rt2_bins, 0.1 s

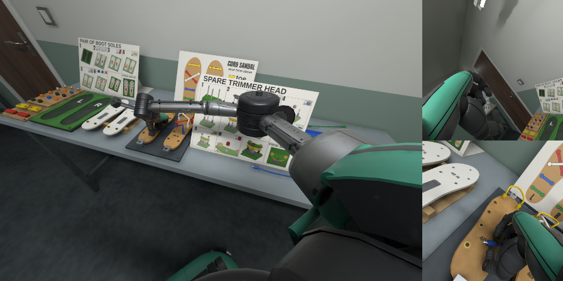R 662 -91 31, 10 15 -98, 81 -58 -1, 12, tips 17 28 107, 18 66 108, 6 44 74, -10 41 65, -22 39 60. L 476 232 586, 76 0 -66, -66 0 -76, 15, tips 17 -25 107, 17 -68 108, 7 -43 75, -10 -40 66, -21 -39 60. Base. Head -30 38. Camera 125 -44 458, 60 -40 -70, -50 -86 6

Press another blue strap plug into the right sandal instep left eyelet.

0 128 128 128 128 128 128 216 128 128 128 128 128 128 128 128 128 128 127 128 128 128 128 128 128 128 128 128 128 214 128 128 128 128 128 128 128 128 128 128 128 128 128 128 128 128 128 128 128 128
